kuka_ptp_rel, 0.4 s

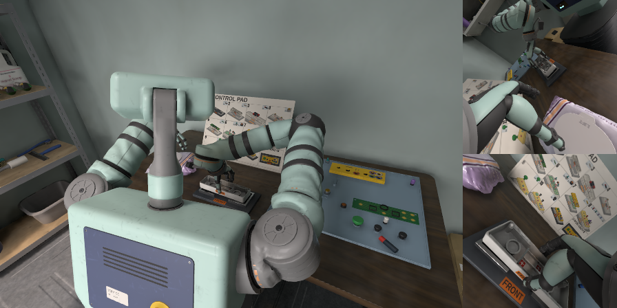R joints 126 33 -89 116 -143 107 -92, 472 43 803, -7 3 -100, 99 -15 -7, 52, tips 13 10 105, 18 75 108, 4 74 105. L joints 141 19 132 77 23 137 -22, 583 307 879, 0 -1 -100, 13 99 -1, 81, tips 13 10 103, 18 -89 104, 3 -90 105. Torso joints 78. Base. Camera -127 -263 1342, 78 34 -52, 35 -93 -9

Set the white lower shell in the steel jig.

R: PTP_REL {A1 -0.43, A2 0.40, A3 -0.31, A4 0.32, A5 -0.17, A6 -0.46, A7 -0.08}
R: GRIP(37.3)
